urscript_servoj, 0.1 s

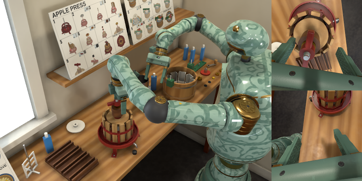R joints 109 48 -96 114 -86 64 -38, 449 -80 253, 8 60 -80, 99 -14 0, 72. L joints 108 26 -93 76 -119 115 -132, 554 146 243, 0 0 -100, -59 81 0, 90. Torso joints 350. Base. Camera 225 1094 1057, 21 -78 -59, -96 -26 1
servoj([1.9031, 0.8399, -1.6771, 1.9900, -1.4985, 1.1118, -0.6615]) # right
rq_move(87) # right
servoj([1.8804, 0.4466, -1.6267, 1.3304, -2.0712, 2.0085, -2.2965]) # left
rq_move(46) # left
set_torso([0.350])
set_base([0.000, 0.000, 0.0000])

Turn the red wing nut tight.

servoj([1.9039, 0.8376, -1.6773, 1.9905, -1.4999, 1.1113, -0.6581]) # right
servoj([1.8827, 0.5374, -1.6060, 1.5238, -2.0709, 2.0139, -2.1857]) # left
set_base([0.000, 0.000, -0.0001])
